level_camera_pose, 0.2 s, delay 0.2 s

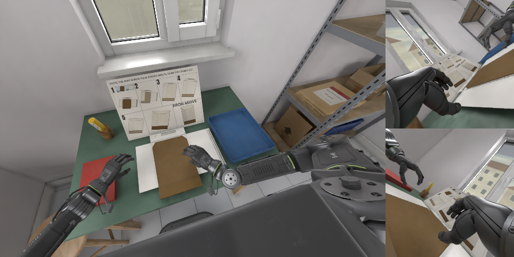R -19 566 265, -57 70 43, -56 -71 43, 39, tips 12 14 104, 18 65 105, 3 66 105, -10 66 102, -23 68 92. L -267 570 234, 33 70 63, -31 71 -63, 40, tips 13 -13 105, 18 -65 105, 3 -66 105, -11 -66 102, -23 -68 92. Base. Camera 632, 0 80 60, 100 0 0
R495642316443570543444429543039t500500500i500500500m500500500r500500500l500500500 L433642308533570563469571437040t500500500i500500500m500500500r500500500l500500500 B500500500

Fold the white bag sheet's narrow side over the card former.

R495642316443570543444429543040t500499500 L434647308533571562467571437040m500501500
